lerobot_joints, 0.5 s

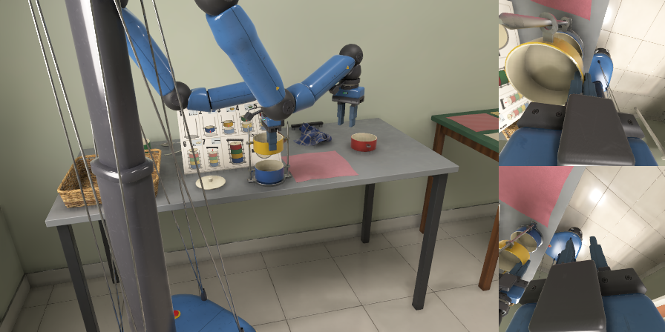R joints 17 25 90 0 -115 -19, 548 -356 267, 0 0 -100, 3 -100 0, 30. L joints -43 21 77 1 -97 3, 436 -118 163, 0 -2 -100, -64 -77 1, 6. Torso joints 841. Base. Camera -688 -907 715, 71 57 -42, 61 -79 -4
{"right_j1.pos": 16.7, "right_j2.pos": 24.6, "right_j3.pos": 90.2, "right_j4.pos": 0.1, "right_j5.pos": -114.9, "right_j6.pos": -18.5, "right_grip.pos": 32, "left_j1.pos": -42.8, "left_j2.pos": 21.1, "left_j3.pos": 76.6, "left_j4.pos": 0.7, "left_j5.pos": -97.0, "left_j6.pos": 3.3, "left_grip.pos": 7, "t1.pos": 840.9, "forward.pos": 0.0, "left.pos": 0.0, "turn_left.pos": 0.0}

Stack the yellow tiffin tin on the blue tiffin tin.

{"right_j1.pos": 16.7, "right_j2.pos": 24.6, "right_j3.pos": 90.3, "right_j4.pos": 0.1, "right_j5.pos": -114.9, "right_j6.pos": -18.5, "right_grip.pos": 32, "left_j1.pos": -43.0, "left_j2.pos": 21.6, "left_j3.pos": 67.8, "left_j4.pos": 0.6, "left_j5.pos": -88.5, "left_j6.pos": 3.4, "left_grip.pos": 0, "t1.pos": 841.0, "forward.pos": -0.1, "left.pos": 0.1, "turn_left.pos": 0.0}
